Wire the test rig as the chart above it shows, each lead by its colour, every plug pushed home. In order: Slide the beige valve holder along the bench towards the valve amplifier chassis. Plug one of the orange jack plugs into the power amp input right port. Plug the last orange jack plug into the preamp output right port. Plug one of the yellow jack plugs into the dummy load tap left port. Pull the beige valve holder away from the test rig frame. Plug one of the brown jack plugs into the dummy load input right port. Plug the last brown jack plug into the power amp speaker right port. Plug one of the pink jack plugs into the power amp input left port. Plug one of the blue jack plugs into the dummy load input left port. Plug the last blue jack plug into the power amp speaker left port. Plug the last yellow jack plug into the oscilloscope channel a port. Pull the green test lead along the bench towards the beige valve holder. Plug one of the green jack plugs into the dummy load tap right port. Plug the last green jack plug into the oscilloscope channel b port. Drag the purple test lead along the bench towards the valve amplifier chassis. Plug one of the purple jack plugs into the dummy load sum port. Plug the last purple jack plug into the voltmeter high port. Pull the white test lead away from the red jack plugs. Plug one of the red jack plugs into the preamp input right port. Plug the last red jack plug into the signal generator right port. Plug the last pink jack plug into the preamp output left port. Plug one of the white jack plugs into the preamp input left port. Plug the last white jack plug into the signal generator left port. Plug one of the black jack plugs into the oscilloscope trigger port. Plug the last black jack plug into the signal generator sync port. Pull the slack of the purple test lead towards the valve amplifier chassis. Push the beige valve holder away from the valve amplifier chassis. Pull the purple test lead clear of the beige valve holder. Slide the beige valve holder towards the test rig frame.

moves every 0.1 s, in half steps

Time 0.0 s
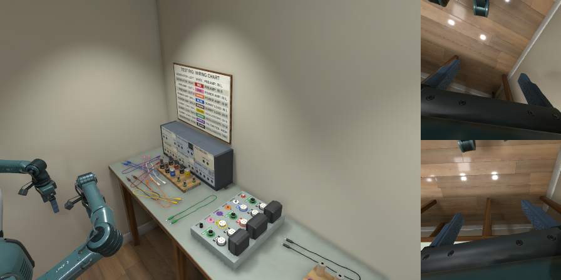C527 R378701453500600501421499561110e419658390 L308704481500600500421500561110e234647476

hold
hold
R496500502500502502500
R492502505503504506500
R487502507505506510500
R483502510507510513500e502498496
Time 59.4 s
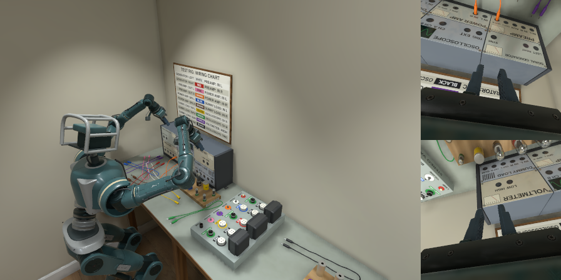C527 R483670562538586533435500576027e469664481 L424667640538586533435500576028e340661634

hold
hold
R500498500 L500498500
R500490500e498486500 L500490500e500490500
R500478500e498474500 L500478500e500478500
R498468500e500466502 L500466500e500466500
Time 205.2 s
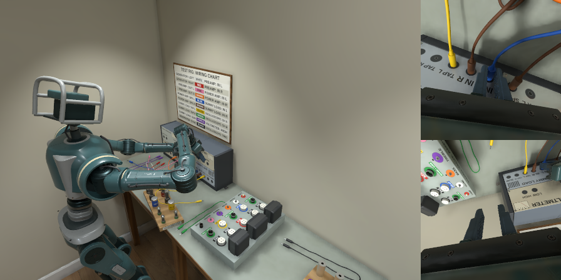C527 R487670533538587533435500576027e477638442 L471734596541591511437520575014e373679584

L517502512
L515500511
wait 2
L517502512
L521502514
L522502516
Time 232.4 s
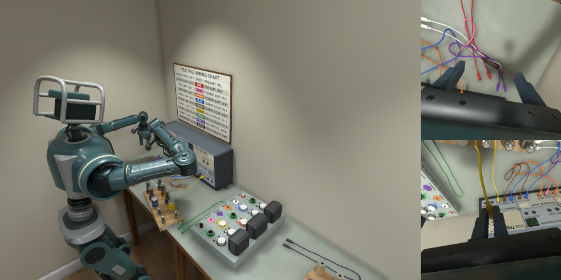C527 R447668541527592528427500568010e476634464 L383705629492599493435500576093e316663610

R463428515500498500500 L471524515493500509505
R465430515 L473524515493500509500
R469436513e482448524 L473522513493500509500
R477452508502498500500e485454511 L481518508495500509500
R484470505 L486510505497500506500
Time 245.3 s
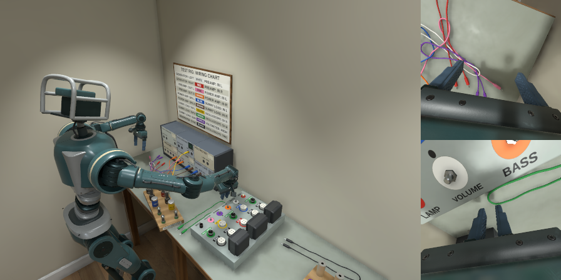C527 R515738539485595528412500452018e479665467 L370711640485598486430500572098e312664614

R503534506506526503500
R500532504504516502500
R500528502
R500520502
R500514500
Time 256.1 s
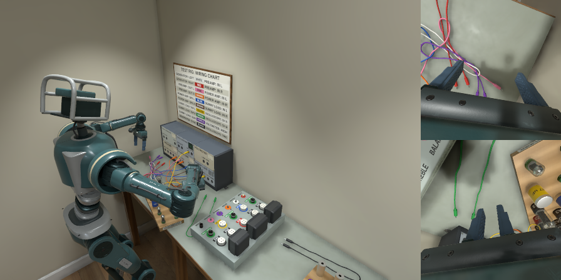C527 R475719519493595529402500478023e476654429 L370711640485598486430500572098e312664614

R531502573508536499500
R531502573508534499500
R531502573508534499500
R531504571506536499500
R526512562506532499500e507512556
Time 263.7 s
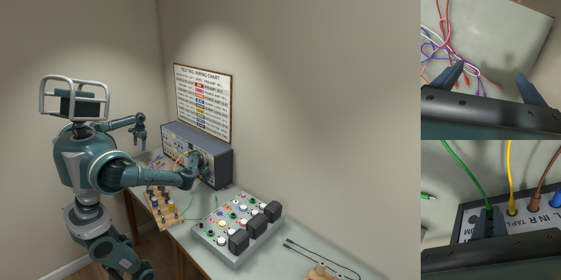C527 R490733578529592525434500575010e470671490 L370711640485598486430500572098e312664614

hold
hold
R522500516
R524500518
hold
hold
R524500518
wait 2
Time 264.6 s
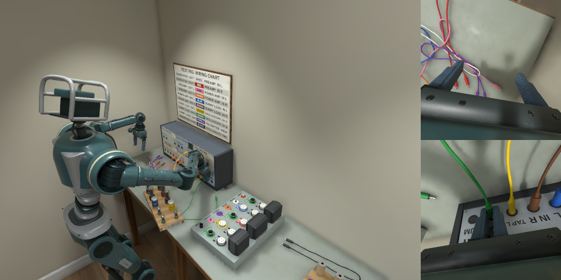C527 R490733578529593524435500576010e470671490 L370711640485598486430500572098e312664614

R511500509
R502500500
R500500498
R500500498502500498515
hold
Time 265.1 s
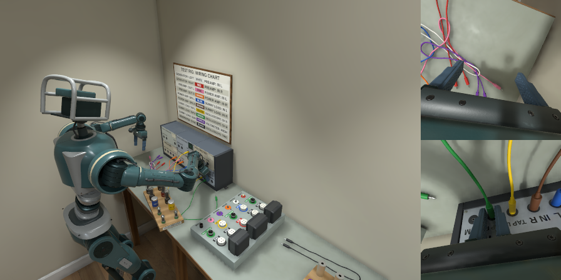C527 R490733578531591527435500576020e470672488 L370711640485598486430500572098e312664614

hold
hold
R498498500
R496494496e506488497
R491486493e507488493
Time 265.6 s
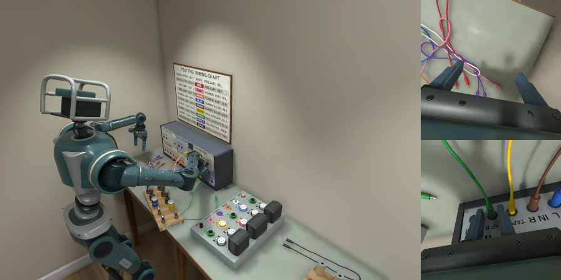C527 R489732577531591527434500576025e471671488 L370711640485598486430500572098e312664614

R485476489498500502500
R480466484496500502500
R476454478496500502500
R470446475
R468436475
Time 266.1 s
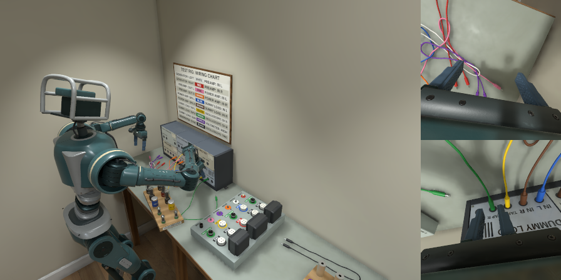C527 R482720571529592525434501576025e474667483 L370711640485598486430500572098e312664614

R470428475
R474422478e515466489
R478422482e513462493
R485436487
R491458495
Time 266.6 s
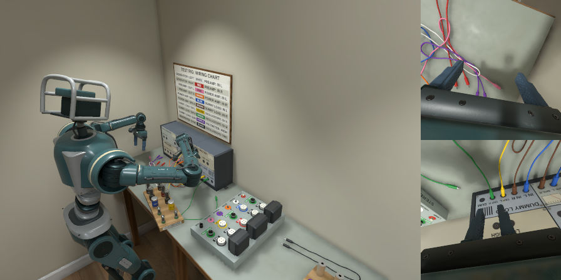C527 R476701566529592525434501575025e478659480 L370711640485598486430500572098e312664614

R498480498
hold
R500500500
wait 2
R506504497500494500500
R513510491500488500500
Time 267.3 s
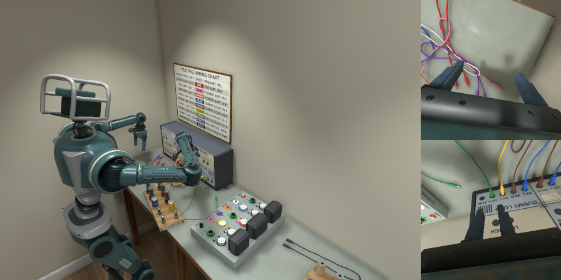C527 R477700566529592525433501574025e478658479 L370711640485598486430500572098e312664614

R520516482500480500500
R528520477500472500500
R534524473500466500500
R535526471500464502500
R536526473502464500500
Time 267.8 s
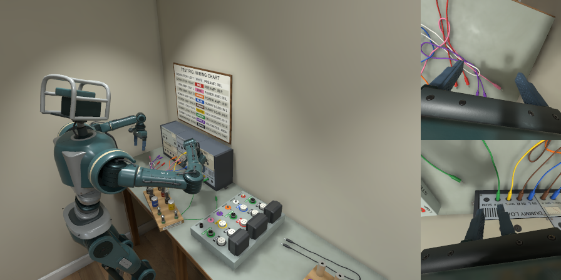C527 R484705560521592532416500554025e480660467 L370711640485598486430500572098e312664614

R536526473502466500500
R535526471500466500500
R535526471500464500503
R535526471500464500500
R535526471500464500500
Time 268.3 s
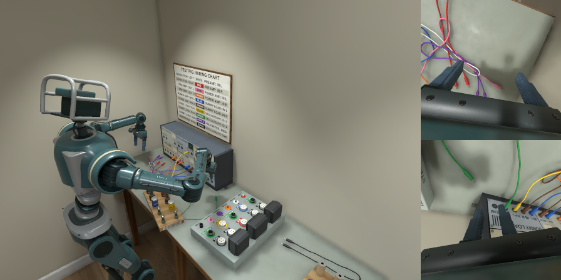C527 R494713552509592538403500523028e480661456 L370711640485598486430500572098e312664614

R533528471500464500500
R533528471500464500500
R530532473500468500500
R524540478500474500500e497506494
R515552487500484500500e496512502
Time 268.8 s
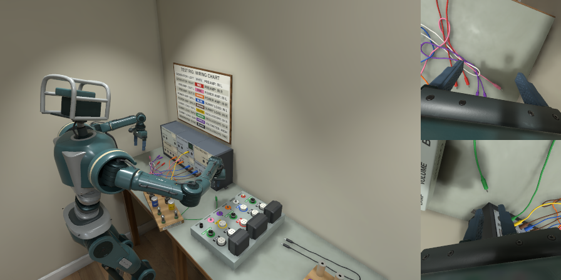C527 R503722545496592539400499492028e480663453 L370711640485598486430500572098e312664614

R507558493500492498500e495520507
R502550498e495518507
R500532498
R498514500
R500504500
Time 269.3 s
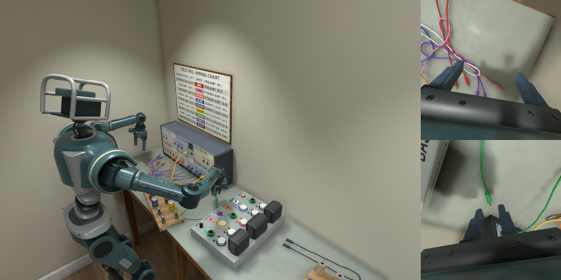C527 R504732544496592539401500489028e479667454 L370711640485598486430500572098e312664614

hold
hold
R500512504
R503526508500502500500
R503540512
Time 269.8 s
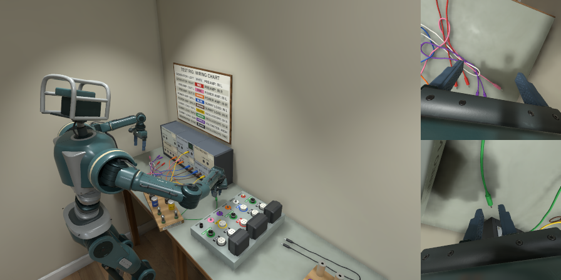C527 R504736545496592539401500490028e478668455 L370711640485598486430500572098e312664614

R503546512500502500500
R503540508500502500500
R500532504
R500524500
R500516500
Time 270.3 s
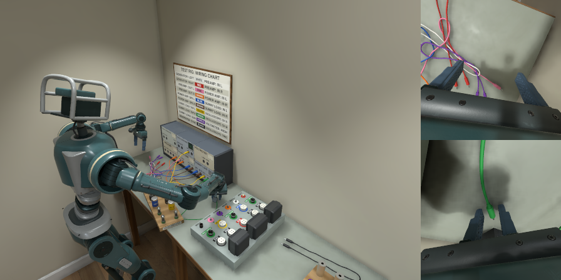C527 R504745547496592539400500490028e476673460 L370711640485598486430500572098e312664614

R500508500
R500508500500500500472
hold
hold
hold
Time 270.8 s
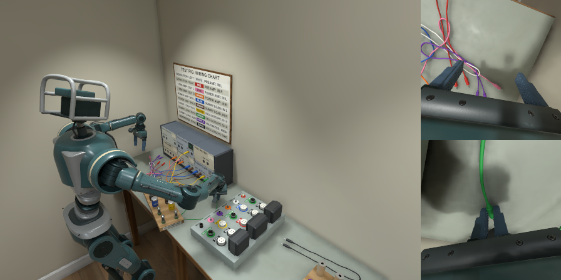C527 R504745547496592539400500490011e476673460 L370711640485598486430500572098e312664614

hold
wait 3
R500494498
R498476498
R492446501500504500500
R480428504500508500500
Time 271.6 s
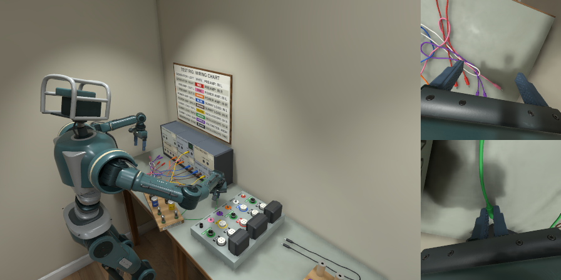C527 R503740546497592539400500492010e477671457 L370711640485598486430500572098e312664614

R467426513500516500500e513466485
R452432523498522502500
R442436529498528502500
R439440532498532500500
R437442532498532500500
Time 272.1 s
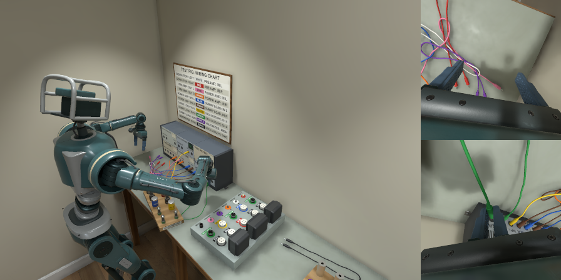C527 R490721552505592538401500514010e480664457 L370711640485598486430500572098e312664614

R435444536500532502500
R438448546500532502500
R439454558500532500500
R442460570500532500500e490490589
R443464578500530500500e483486598
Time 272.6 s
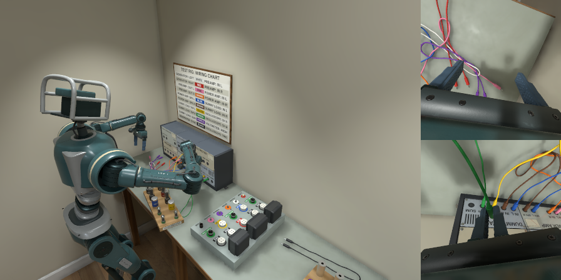C527 R473707566516593534410500543010e479661474 L370711640485598486430500572098e312664614

R445466579502530500500e475486599
R445466581502530500500
R445468581502530500500
R445468581502530498500
R452474573502528498500
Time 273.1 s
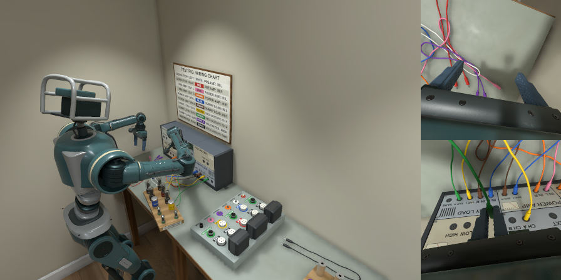C527 R458698588526592529426500567010e468657502 L370711640485598486430500572098e312664614

R464484564502522498500
R485506550502514500500
R503522534502508500500
R514534523
R518536518
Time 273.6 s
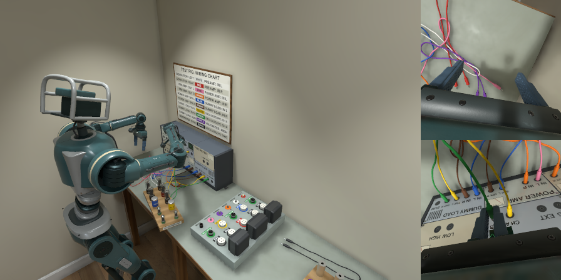C527 R454700601530592526435500576010e457657514 L370711640485598486430500572098e312664614

R515530513
R509520507
R504508504
hold
hold
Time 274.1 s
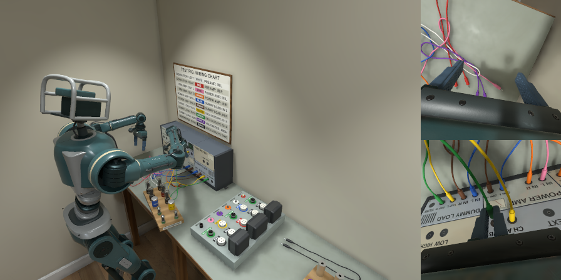C527 R457705603530592526435500576010e456659515 L370711640485598486430500572098e312664614

R502500504
R507500505500500498500
R511500509
R515502513
R515500513e495490507
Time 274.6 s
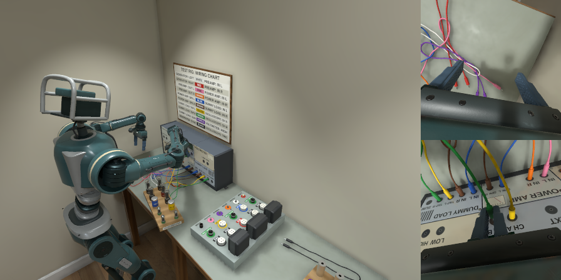C527 R459705605531591526435500576010e455658516 L370711640485598486430500572098e312664614

R515500513e493488511
R517500514
R520500516502500498500
R520500516
R519500514
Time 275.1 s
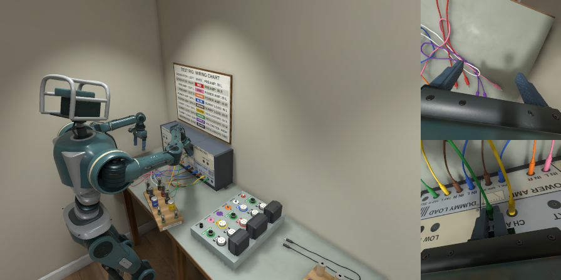C527 R462705608530592525435501576010e452656519 L370711640485598486430500572098e312664614

hold
R517502512
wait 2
R520502516
R522502516
R522502518
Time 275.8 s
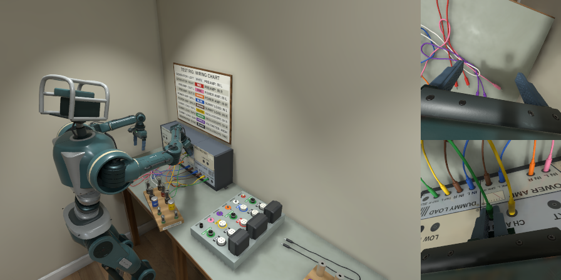C527 R462705608530592525435501576010e451656520 L370710640485598486430500572098e312664614

hold
R524502518
hold
hold
R511502507
R500502500
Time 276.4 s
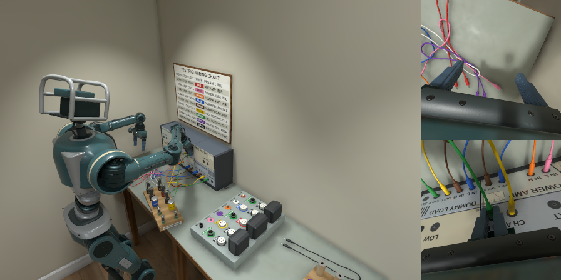C527 R462705608530592525435501576010e452656519 L370711640485598486430500572098e312664614

R498500498
R498500498502500498514
R498500498500500500500
hold
hold
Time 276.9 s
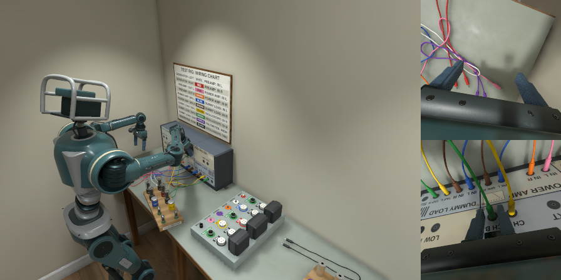C527 R462705607531591527435500576024e453657518 L370711640485598486430500572098e312664614

hold
R498494496
R493486493498500500500
R487474489498500502500
R481466486496500502500
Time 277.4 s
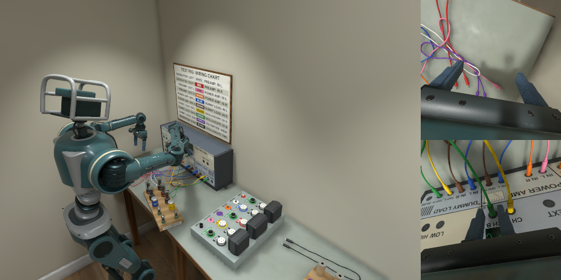C527 R460701605530592526435501576024e454656517 L370711640485598486430500572098e312664614

R474454480496500502500
R470448477
R470442475e515472493
R472440477
R478454480
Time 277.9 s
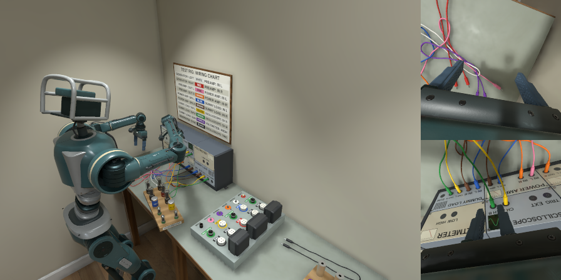C527 R452686599530592525434501576024e458650515 L370711640485598486430500572098e312664614

R487472487
R493486495
hold
R498500500
hold
R498502500
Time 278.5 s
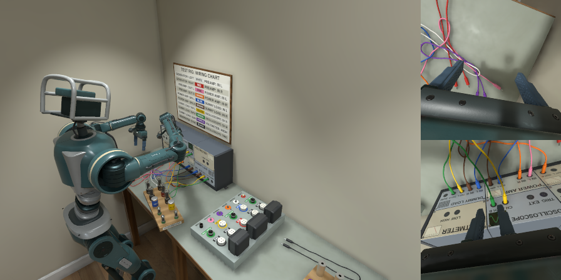C527 R450684598530592524435501576024e458648515 L370711640485598486430500572098e312664614

R488508501498498502500
R474516504496494504497
R452526506495490507500
R434538508493488509495
R425544511491486511500
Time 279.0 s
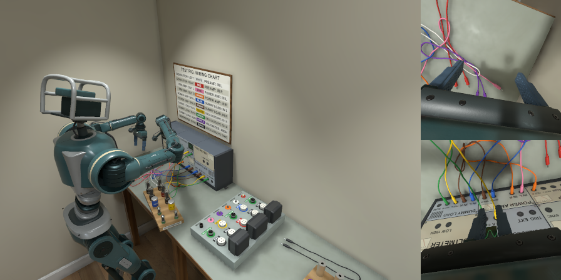C527 R438691599522595522429501570019e455652518 L370711640485598486430500572098e312664614

R423546511491486511500
R423548509491486509500
R428548509491486509497
R442550507495490507500
R455554508496494504500e471520513
